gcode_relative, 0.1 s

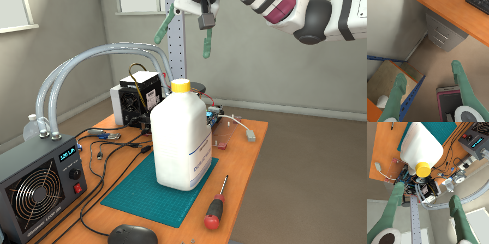R 419 -620 365, 13 -51 -85, 89 -32 33, 100. L 581 210 238, 43 0 -90, 10 -99 5, 100. Camera 652 -16 470, -31 -85 -42, -93 37 -5

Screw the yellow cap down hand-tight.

T1 G91 G1 X-2.5 Y5.2 Z4.6 A-2.1 B-2.2 C0.9 S100.0
